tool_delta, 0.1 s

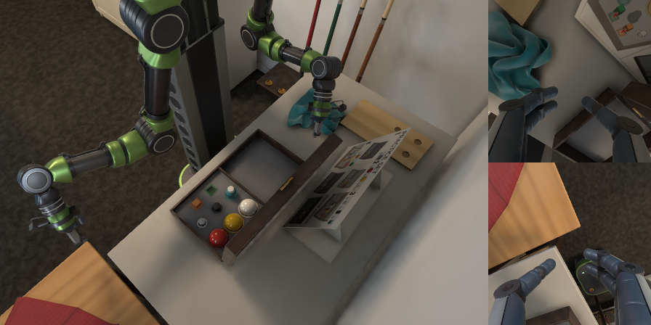R -528 988 343, 0 100 0, -47 0 88, 42, tips 0 -30 145, 12 29 146, -12 29 146. L 230 1004 726, 0 100 0, -10 0 -99, 35, tips 0 27 145, 12 -26 146, -12 -25 146. Base. Camera 1120, -2 86 50, 100 3 0

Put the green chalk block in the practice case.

R500500500500500500501t500499500i500500500m500500500 L575482500501501490501t500501500i500500500m500500500 B500500500
